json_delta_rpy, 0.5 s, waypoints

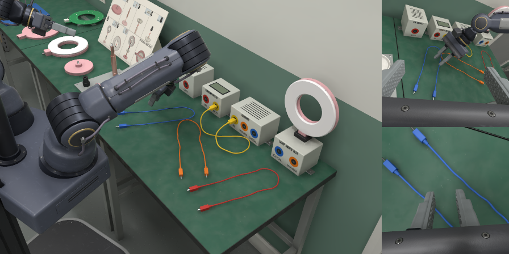R 508 -90 85, -4 44 -90, 99 10 0, 28. L 372 143 344, 58 -70 -41, -57 -72 40, 110. Base. Camera -419 -875 934, 65 43 -63, 57 -82 2

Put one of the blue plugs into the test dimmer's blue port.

{"right": {"position": {"x": -27.9, "y": 84.9, "z": -8.5}, "rotation": {"roll": 0.7, "pitch": 0.2, "yaw": 33.1}}, "left": {"position": {"x": 0.6, "y": -0.3, "z": -0.1}, "rotation": {"roll": 0.0, "pitch": -0.1, "yaw": 0.0}}, "base": {"forward": -0.2, "left": 0.2, "turn_left": 0.0}}
